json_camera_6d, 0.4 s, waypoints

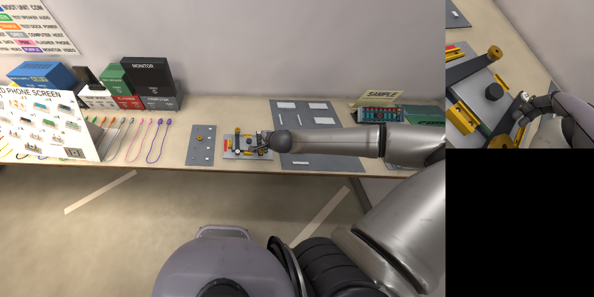R 168 -10 635, 0 53 85, 5 -85 53, 42, tips 0 12 103, 20 67 105, 5 66 105, -9 34 55. Base. Head 2 58. Camera 598, 0 -53 -85
{"arm": {"position": [0.168, -0.010, 0.635], "rotation": [-0.999, -0.042, 0.031, 0.052, -0.847, 0.529], "gripper": 0.042, "thumb": [0.000, 0.012, 0.103], "index": [0.020, 0.067, 0.105], "middle": [0.005, 0.066, 0.105], "ring": [-0.009, 0.034, 0.055]}, "base": [0.000, 0.000, 0.000], "head": [0.043, 1.010]}

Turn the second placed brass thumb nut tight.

{"arm": {"position": [0.157, -0.027, 0.646], "rotation": [-0.999, -0.043, 0.029, 0.052, -0.847, 0.529], "gripper": 0.040, "thumb": [0.017, 0.007, 0.105], "index": [0.020, 0.067, 0.105], "middle": [0.005, 0.066, 0.105], "ring": [-0.008, 0.034, 0.054]}, "base": [0.000, 0.000, 0.001], "head": [0.043, 1.010]}
